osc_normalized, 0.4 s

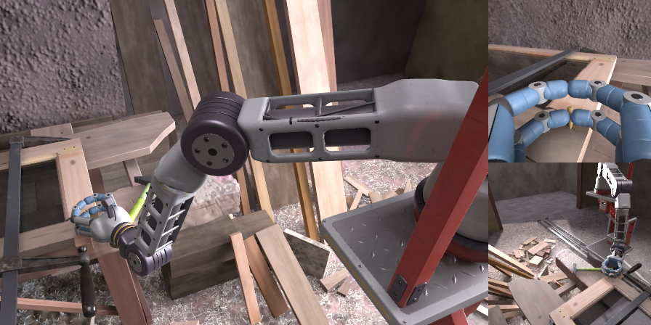R 754 582 69, 89 44 -9, 44 -90 0, 0, tips 18 -8 130, 18 5 130, -18 9 131, -18 -8 131. Base. Camera -66 549 819, 70 -34 -63, -41 -91 5

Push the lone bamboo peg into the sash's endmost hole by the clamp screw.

[0.000, 0.000, 0.000, 0.000, 0.000, 0.000, 0.85, 0.000, -0.047, 0.007, 0.000, 0.066, 0.014, 0.000, 0.052, 0.013, 0.000, -0.057, 0.013, 0.000, 0.000, 0.000]
